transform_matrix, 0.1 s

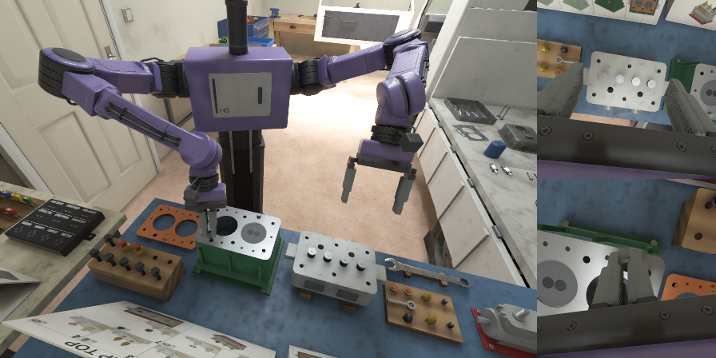R 516 -117 181, 38 -1 -93, -4 -100 0, 11. L 607 233 340, 42 -19 -89, -42 -91 0, 94. Base. Camera 928 -45 701, -75 14 -65, 15 99 3
right matrix: 0.925 -0.044 0.377 0.516 -0.042 -0.999 -0.013 -0.117 0.377 -0.003 -0.926 0.181; gripper: 0.011
left matrix: 0.808 -0.416 0.417 0.607 -0.368 -0.909 -0.194 0.233 0.460 0.004 -0.888 0.340; gripper: 0.094
base: 0.000 0.000 0.000

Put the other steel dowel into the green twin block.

right matrix: 0.925 -0.045 0.377 0.516 -0.043 -0.999 -0.014 -0.118 0.377 -0.003 -0.926 0.178; gripper: 0.000
left matrix: 0.808 -0.416 0.417 0.607 -0.368 -0.909 -0.195 0.233 0.460 0.004 -0.888 0.340
base: 0.000 0.000 0.001
